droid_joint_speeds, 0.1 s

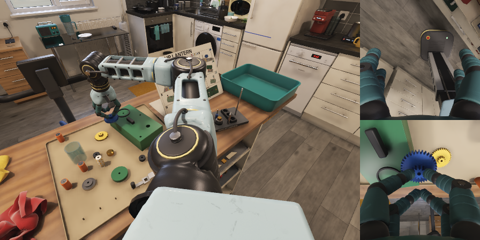R joints 75 92 -76 88 -97 79 131, 426 -593 126, 16 -14 -98, 70 72 1, 10, tips 18 -14 130, 19 12 131, -19 6 130, -19 -5 130. L joints 126 68 -94 129 -61 103 -26, 329 227 281, 0 0 -100, 0 -100 0, 112, tips 19 66 131, 19 -66 131, -19 -66 131, -19 66 131. Torso joints 736. Base. Head -83 41. Camera 63 -85 565, 9 -75 -66, -99 -12 0

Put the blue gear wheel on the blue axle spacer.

[0.21, 0.66, -0.27, 0.20, 0.15, 0.02, 0.29, 1.00, 0.000, 0.000, 0.000, 0.000, 0.000, 0.000, 0.000, 0.000, 0.000, 0.000, 0.000, 0.000, 0.00, -0.01, 0.00, -0.01, 0.00, 0.00, 0.00, 0.00, 0.000, 0.000, 0.000, 0.000, 0.000, 0.000, 0.000, 0.000, 0.000, 0.000, 0.000, 0.000, -0.001, 0.000, 0.000, 0.00, 0.00, 0.00]
